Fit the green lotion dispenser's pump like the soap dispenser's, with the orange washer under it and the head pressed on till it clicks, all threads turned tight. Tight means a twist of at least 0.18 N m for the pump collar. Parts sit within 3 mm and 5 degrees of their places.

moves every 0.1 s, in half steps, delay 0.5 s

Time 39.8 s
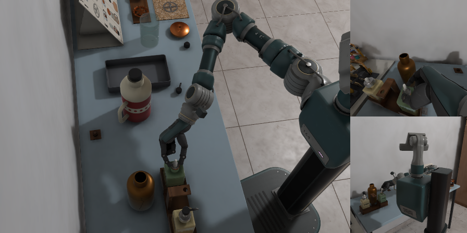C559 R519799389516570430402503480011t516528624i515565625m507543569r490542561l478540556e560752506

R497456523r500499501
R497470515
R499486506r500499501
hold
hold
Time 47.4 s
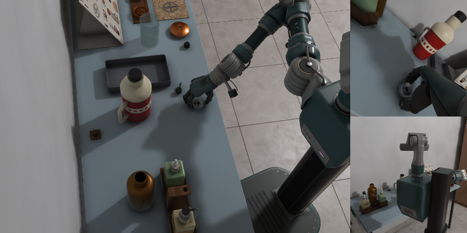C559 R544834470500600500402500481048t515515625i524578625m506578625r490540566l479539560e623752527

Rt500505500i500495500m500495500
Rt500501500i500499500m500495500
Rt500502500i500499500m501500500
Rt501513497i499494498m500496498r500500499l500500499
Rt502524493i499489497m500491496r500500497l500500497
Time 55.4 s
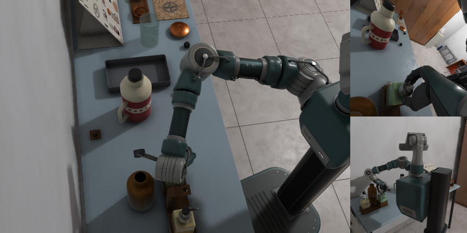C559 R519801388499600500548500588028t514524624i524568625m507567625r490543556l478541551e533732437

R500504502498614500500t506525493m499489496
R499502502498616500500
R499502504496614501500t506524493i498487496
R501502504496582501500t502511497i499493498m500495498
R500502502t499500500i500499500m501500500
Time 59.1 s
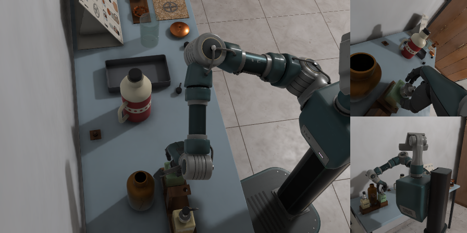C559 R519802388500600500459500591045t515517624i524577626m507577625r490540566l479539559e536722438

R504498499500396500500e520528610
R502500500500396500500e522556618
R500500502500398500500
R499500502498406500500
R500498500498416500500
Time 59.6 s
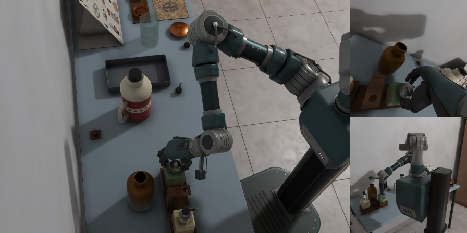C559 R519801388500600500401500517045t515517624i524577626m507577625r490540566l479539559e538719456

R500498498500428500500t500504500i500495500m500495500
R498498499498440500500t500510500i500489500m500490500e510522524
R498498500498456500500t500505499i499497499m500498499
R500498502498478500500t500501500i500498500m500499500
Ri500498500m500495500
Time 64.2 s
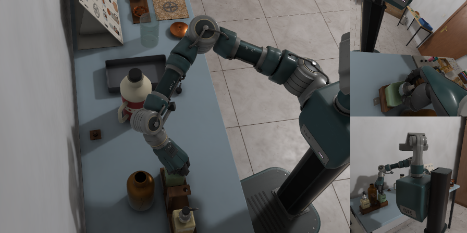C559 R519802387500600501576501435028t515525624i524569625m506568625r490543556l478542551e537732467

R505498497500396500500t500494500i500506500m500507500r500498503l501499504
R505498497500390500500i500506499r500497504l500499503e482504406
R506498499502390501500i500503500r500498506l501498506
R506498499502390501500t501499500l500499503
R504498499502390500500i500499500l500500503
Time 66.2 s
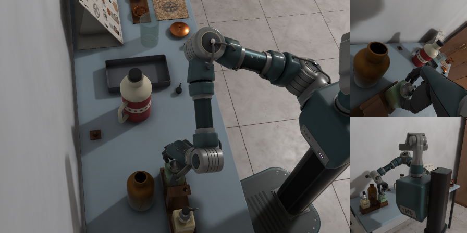C559 R520802388500600500430501571045t515517624i524577625m506577625r490540566l479539560e536721445

R500498500498400500500
R500498500498414500500
R498498500500424500500t500501500i500499500m500499500
R500498498500436500500t500507500i500493500m500493500e511518528
R500498498498448500500t500511500i500489500m500489500e506532523
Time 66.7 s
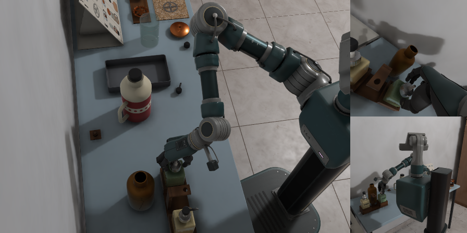C559 R520802388501600500402501478045t515517624i524577625m506577625r490540566l479539560e541723470

R500500500498468500500t500505500i499498500m500498500l500500499
R500500500498486500500t501512497i499496499m500496498r500500498l500500498
Rt501521494i499492498m500493497r500500497l501500497
Rt501522494i499490498m500490497r500500497
Rt501521494i499488497m500489497r500500497l501501498
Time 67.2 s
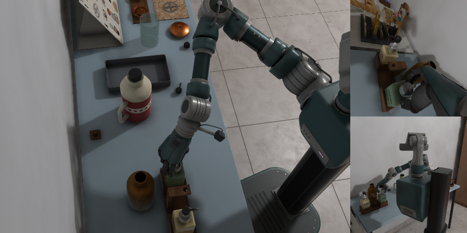C559 R520802388500600501446501416042t515518624i524575625m506575625r490540566l479539560e546728485

Rt501522494m500489497r500500497l500500498
Rl500500498
Rr500500497l500500498
hold
Rr500501497l500501498
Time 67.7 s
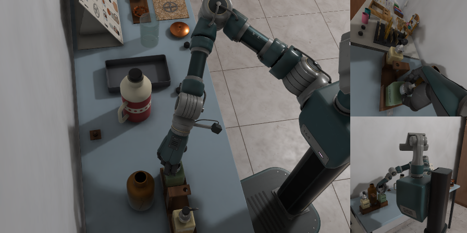C559 R519802388500600499459499409029t516526624i524570625m506570625r490540563l479540557e547731487

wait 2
R504500499502518500500r499501499l500501498
R506500499502540500500
R505500497502562500500e488524493
R503500497500578500500r500501499e480544484
R502500500498592500500
R503500497500602500500
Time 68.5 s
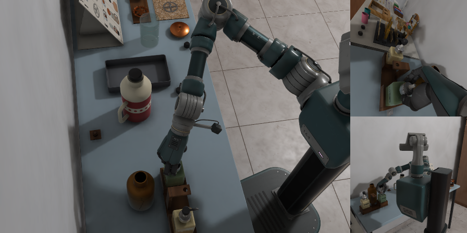C559 R519802388500600499459500409029t516525624i524569625m506569625r490541557l479541553e547731487

R503500497500610500500
R503500497500614500500
R503500497502614500500t505522493r500501500
R503500497502614500500e476494391
R503500497502614500500e491464393
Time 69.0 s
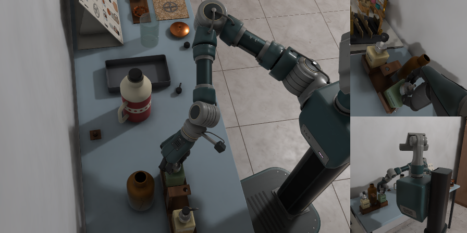C559 R520802388501600500415500447029t514525624i524569625m506569625r490542556l478542551e543735482

R504500499502614500500e503446401
R501498498500614500500e507460418
R501498498500614498500
R501498498498614499500
R502500500498614499500
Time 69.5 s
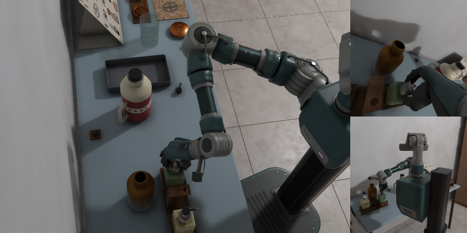C559 R520802388500600499411500545029t514525624i524569625m506569625r490543556l478542551e534734456

R502498500500614500500
R502498500500614498500
R501500498498614500500
R502498500498614500500
R502498500498612500500e497510550
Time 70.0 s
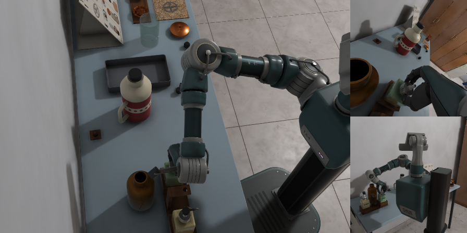C559 R520803387500600500494500600028t515526624i524569625m506569625r490543556l478542551e534729437

R500500500498612500500
R500498500498612500500
R502498500498612500500
R502498500500612500500e520492594
R502498501500614500500
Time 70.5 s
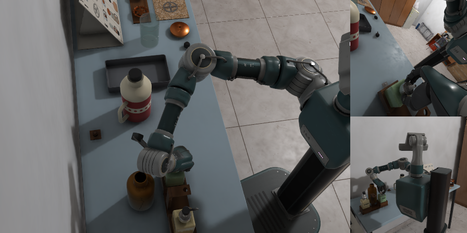C559 R519803387500600500583500555029t516526624i524569625m506569625r490543556l478542551e532736441

R502498500498590500500t502512497i498493499m500494498
R502498500499542502500t500501500i500499500m500499500
R501498498500504502500t500499500i500501500m500501500
R503498497500486502500t500499500i500501500m500501500
R504500499500464500500t500499500i500502500m500502500
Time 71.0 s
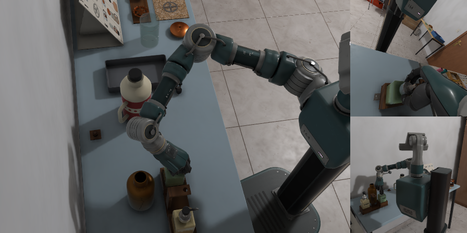C559 R519803387500600500590500457029t516526624i524569625m506569625r490543556l478542551e534736462

R504500501500428500500t500498500i500502500m500503500
R503500497500402500500t499493500i500506500m500506500r500499502l500499501
R503500495500390502500t499494500m500504500r500498506l501498505e479504402
R506498499502388501500i499503500r500499504l500499504
R506498501502388501500i499500500r500497504l500499503
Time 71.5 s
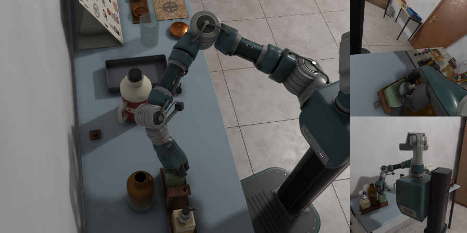C559 R519803387500600500569500428033t516523624i525571625m506571625r490543556l478542551e537735471

R504498501502388500500r500498504l501498503
R504498499502388500500e501488436
R504498499502390501500l501499503e507466443
R504498501502390501500r500501502e509462461
R502498501502390501500
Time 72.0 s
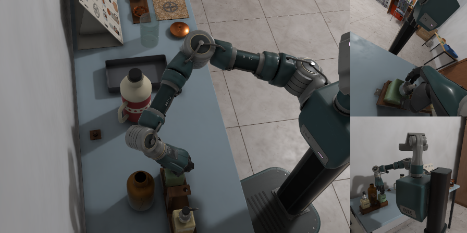C559 R519803387500600499600500504044t515517624i524577625m506576625r490541561l478540555e533736451

R502498501500390502500l500501501e507472496
R502500500500390500500
R504498499502390500500
R502498500502390500500
R502498500500390500500
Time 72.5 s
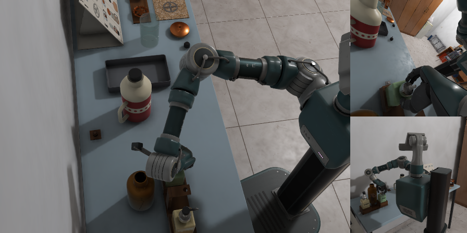C559 R520803387500600500549500587045t515517624i524577625m506576625r490540565l479538558e533731436

R502498501500390500500
R502500501500390502500
R502498500500392502500
R502498500500392500500
R502498500500390500500
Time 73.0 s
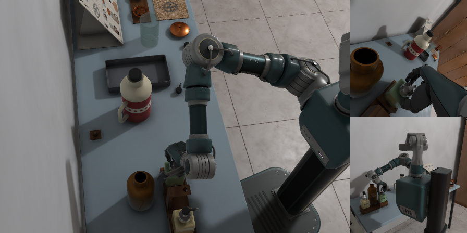C559 R520803388500600500451500587045t515517624i524577625m506576625r490540566l479539559e535724441

R502500500500390500500
R500500500498396500500e536518590
R500500498498410500500
R500498498500422500500
R500498498500432500500t500506500i500495500m500495500e514514532
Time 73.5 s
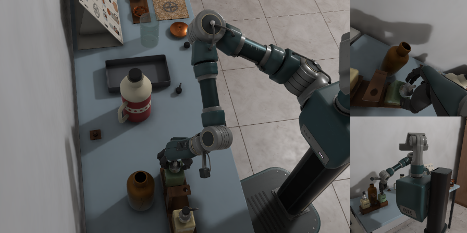C559 R519803388500600500400500505045t515517624i524577625m506576625r490540566l479539559e538723463

R498498499498442500500t500511500i500489500m500489500e506530527
R500498500498460500500t500506500i500498500m500498500
R500498500t500499500i500499500m500499500
Rt500504499i500497499m500497499
Rt500514497i499491499m500491498r500500498l500500498
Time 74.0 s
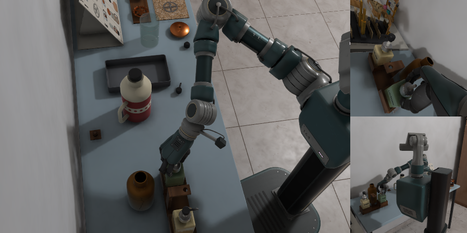C559 R520803388500600501434501425045t515517624i524577625m506576625r490540566l479539559e546727483

Rt501523494i499488497m499488496r500500497
Rt502525493i499488497l501500497
Ri499488497m499490497r500500497
Ri498488497r500500497l501501497
Rr500500497
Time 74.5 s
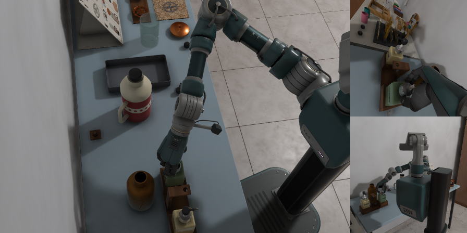C559 R519802388500600500459500409033t516522624i524571625m506570625r490540566l479539559e546730487

Rr500500497l500500498
Rr500500497l500500498
hold
hold
R504500499500518500500t503531489i498484495m500487495r500501498l500501499
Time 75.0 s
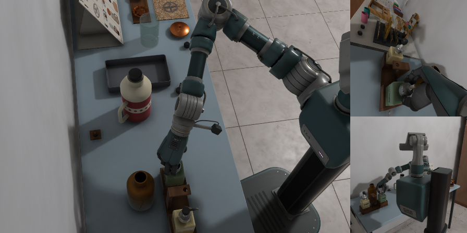C559 R519802388500600500459500409028t515524624i524568625m505567625r490540561l479540555e546731487

R504500499500540500500t503533488i498483495m500486494e498508499
R504502499502562500500t503534488i498482495m500485494l500501499e490524494
R504502499500576500500r499501499l500501499e482540484
R504502499500588500500
R504502499500600500500
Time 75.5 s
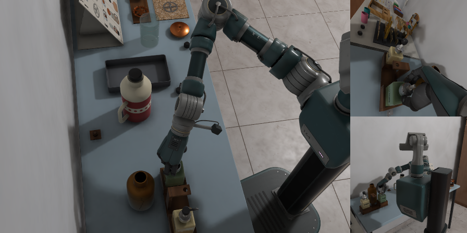C559 R519802388500600500458500409028t515524624i524568625m505567625r490540558l479540553e546731487

R503502497500610500500t505534487i496482494r500502499
R503502497500612500500
R504502499502612500500
R504502499501612498500e476498397
R506502499501612498500e490468396
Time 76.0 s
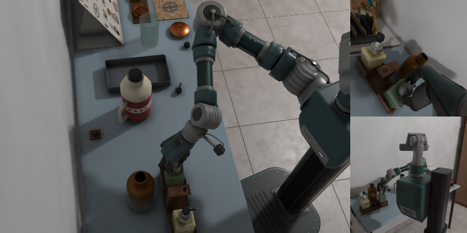C559 R519803388500600500411500454027t514525624i525568625m506567625r490542556l478542551e543735482

R506502499502612500500t507534487e501448399
R504502499502612500500e506458414
R504502499500612498500e506478431
R503502497500612498500e505492450
R501502498500612498500
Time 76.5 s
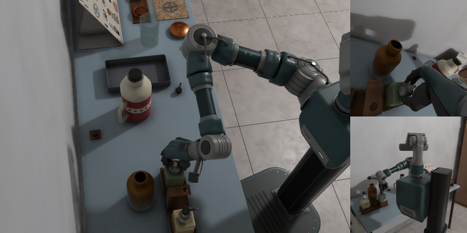C559 R519803388500600499415501552027t513524624i524568625m505567625r490543556l478542551e534734457

R501502498498612500500
R501502498498612500500
R501502498498592499500e494520510
R501502498498548499500
hold
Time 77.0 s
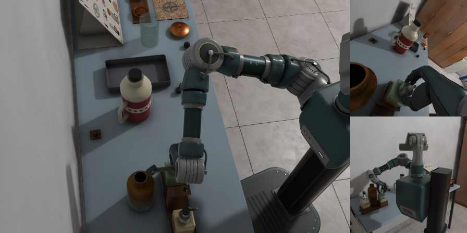C559 R520803388500600500500500600027t515525624i524568625m505566625r490543556l478542551e535726436

hold
R502502500498528500500
R501504498498556500500
R501504498498568499500
R501504498498562499500
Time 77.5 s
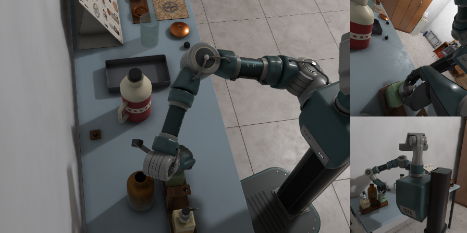C559 R520803387500600500566500575027t515525624i524568625m505566625r490543556l478542551e533730436

R501504498498540500500
hold
hold
R501504498498540500500e502498524
R501504498498572500500
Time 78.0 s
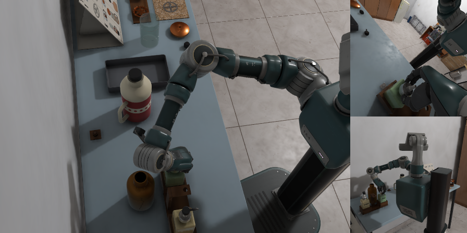C559 R520803387500600500589500546027t515525624i524568625m505566625r490543556l478542551e533732440

R501504498498558500500
hold
Rt513532489
hold
R501504496498508500500
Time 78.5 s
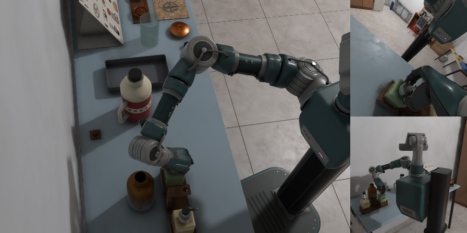C559 R520803387500600501598500518027t512525624i524568625m506567625r490543556l478542551e533732444

R501504496498540500500t514531489i497483495
R499504496498570500500
R500504500498554500500t514530489m500488495
R500502502498524500500t515529490m500489496
Rt516527491m500491497
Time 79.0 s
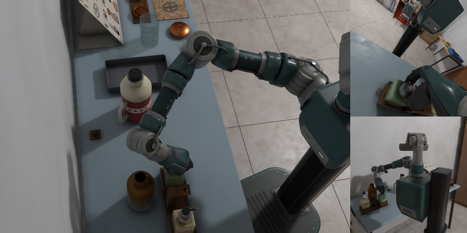C559 R520803387500600501600500502027t510525624i524567625m506567625r490543556l478542551e533732449

R504504501t513526491m500496498
R504504501498508500500t512524492m500497499
R505504503498540500500t512523493i497483495m500498500
R503504505498568499500t512522493m500499500e516492558
R505504505500554498500t512520494i498485496m500497499
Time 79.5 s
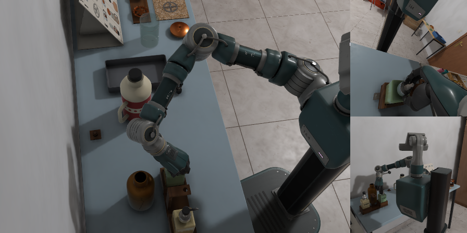C559 R519803387500600501595500468022t512527623i524568626m506561623r490543556l478542551e534732457

Rt513516495i499488496m500499499
Rt513513496
R507506504t512511497i499489497m500502500
Rt510509498i500490497
Rt504503499i500496499m500500501
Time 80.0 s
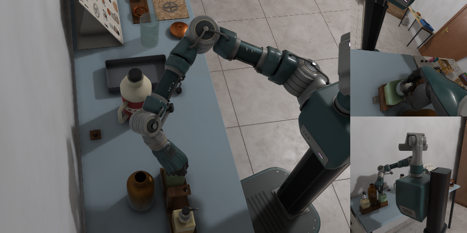C559 R518803386500600500580500441018t512530623i522568625m506559623r490543556l478542551e536731463

Rt500499500i499500500m500499500
Rt500499500i499501500m500500499
Rt501498500i500502500m500502499
Rt502498500i500502500m500503500
Rt503495501i500504500m500507502r500499501l500500501
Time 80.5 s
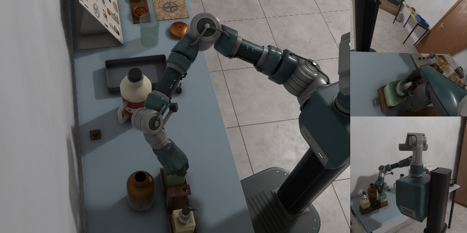C559 R519803386500600500578500437018t511530623i523568625m506559622r490543556l478542551e537730465

Rt505489501i501510500m500518503r500498504l500499504
Rt505488502i501508500m501521503l500499503
Ri501503500m501518501r500498506l501498505
Rt501498501i501499500m501505501r500500504l500500503
Rt500501500m500498500r500500504l500500503
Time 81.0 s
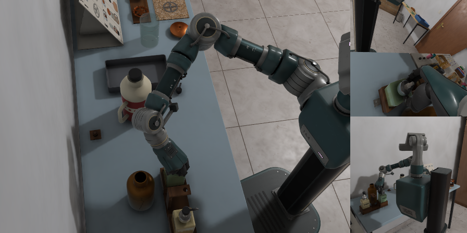C559 R519804387500600500578500437024t510526622i522571625m506560622r490543556l478542551e537730466

Rm500495500r500500502l500500502
Rr500500502
Rr500500502
Rl501500501
Rr500499501
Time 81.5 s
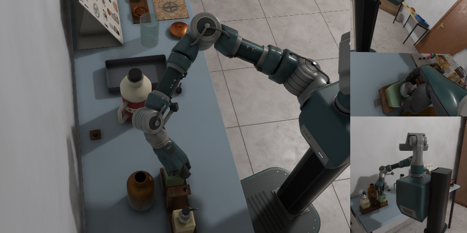C559 R519804387500600500578500437051t515514625i523578625m507582625r490541563l478540557e537730466

Rt500502500i500498500m500498500l501499501
R503498497t500507500i500492500m500493500
Rt500512500i500488500m500488500
R501498498t500511500i500489500m500488500
Rt500507498i500496499m500497499
Rt502522493i498490496m499493496r500501498l500500498
Rt503535486i497484494m499487493r500500497
Rt503533488r500500497l501500497
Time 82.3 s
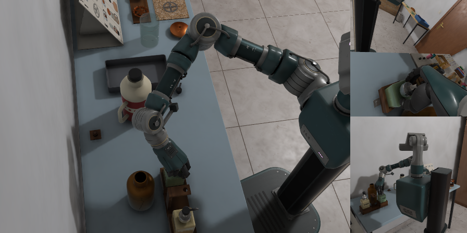C559 R519804387500600500578500437043t515518624i524575626m507576625r490540566l479539559e537730465

R503496497t503533488i498481495m500485495r500500497
Rr500500497l501501497
Rt503531489i498482495m500486495r500500497
Rt502530489i498483495m500487495r500500497l500500498
Rt503534487i497482494m499486494r500500497l500500498
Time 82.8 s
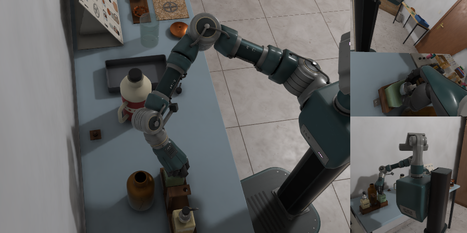C559 R519804387500600500578500437028t515525624i524569625m506569624r490540564l479539558e537731465

Rt504537484i497480493m499484493l500500498
Rt504539483i497479493m499483493r500501498l500501498
R504498499500510500500t503533487i497481494m500486494
R504498499500528500500l500501499
R504498499498532500500r499501499l500501499
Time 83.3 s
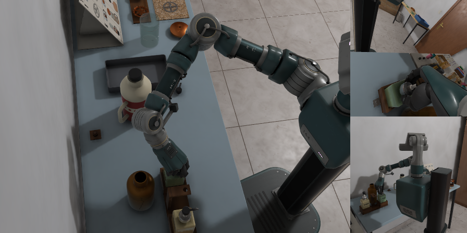C559 R519804387500600500578500437028t515525624i524568625m506568625r490540560l479540554e537730465

R502498500498520500500t506537484i497480493m500484493
Rt509538483i497479492m500482492r499501499
Rr500502499l500501500
hold
hold
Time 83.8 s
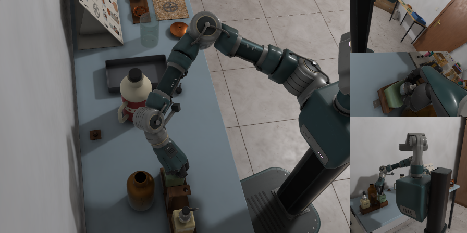C559 R519804387501600500572500430027t513526624i524568625m505568624r491541557l479541552e537730467

hold
Rt510538483
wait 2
R504498499500522500500t511537484i495479493m499482493e505510521
R504498499500540500500
R502498500500532500500
Rt515536485i495480493
hold
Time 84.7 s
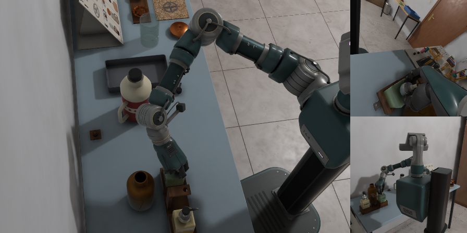C559 R519804387500600499566499424027t512526624i526568625m506569624r490543556l478542551e538730470

Rt517535486i496481493m499483493
hold
hold
Rt517534486i495481493
hold
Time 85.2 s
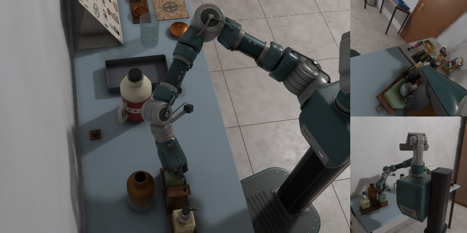C559 R520804387501600500551500414026t509526623i525567625m506569625r490543556l478542551e540730474

Rt517534486m500484494
hold
Rt512527490i496485495m500488495
Rt504510498i498495499m500496499
Rt499500500i500501500m499500500
R501498498t499499500i500501500m499501500
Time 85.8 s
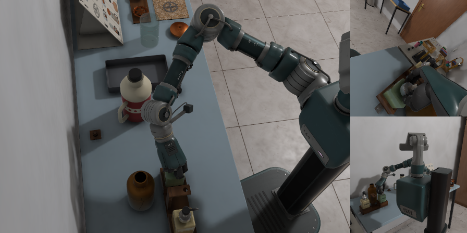C559 R520804387501600500551500414027t512526624i525567625m506569625r490543556l478542551e540730474

Rt499499500i500501500m499502500
Rt499499500i500502500m500503500
Rt500495499i500505500m500506500r500499501l500499501
Rt502491500i500508500m501509501r500499502l500500503
Ri499506500m501506500r500498506l500499504
Rt502497500m501502500r500499504l501498506
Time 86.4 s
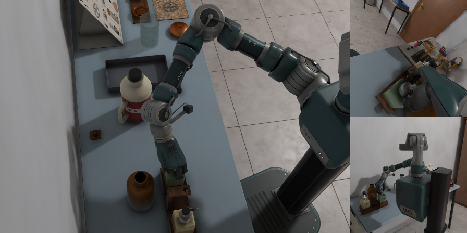C559 R519803387501600500550500413032t512523624i525570625m505569625r490543556l478542551e540730474

Rt501501500r500497504
Rt501502500r500498503l500499502
Rr500499503l500500502
hold
hold
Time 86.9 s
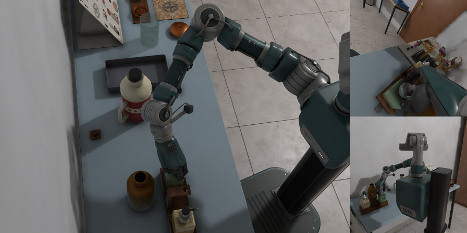C559 R519803387501600500550500413049t514514624i525577626m506578625r490541560l478541554e540730474

R502474500r500501501l501499501
R504446499500498502500t500503500i500497500m500498500r500501502
R507430504500490502500t500505500i500495500m500495500
R511434514500480500500
R517464527500466500500t501510499i499495499m500496499r500500499l500500499
R525496535500452500500t500501500i500499500m500499500r499500500l500501500
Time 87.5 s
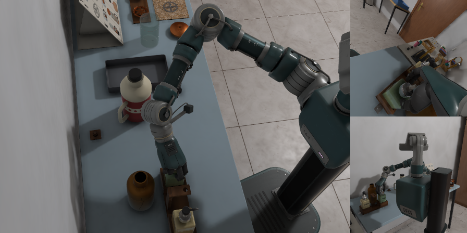C559 R519803387501600500550500413047t515516624i524578626m506578625r490539564l478540559e540730474

R528514539502446500500t501507499i499496499m500496499r500500499l500500499
R528514539502444500500t500497501i500501501m500501501r500500501l500500501
R528514539502444500500i500501500
R528514541502444500500m500502501
R528514541500444500500i500501500
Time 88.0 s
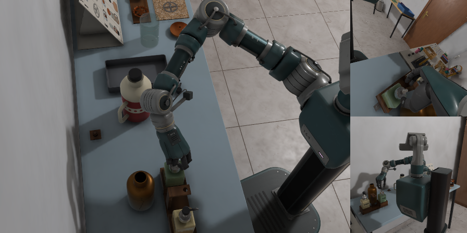C559 R521790390500600499562500421036t515522624i524572625m506573625r490540566l479539560e542726476

R528514539500446500500l500500499
R526514539502446500500
R526514539502444500500
R524514542502444500500e500500500
R522514542502446500500e503496503
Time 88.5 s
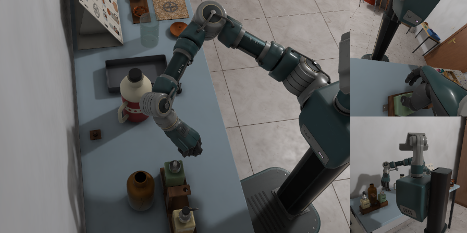C559 R528793401500600500593500462035t515522625i524572625m506573625r490540566l479539560e541729476

R520512541502446500500
R518514541500444500500
R516514543500444500500
R513514544500446502500
R510514543502446501500
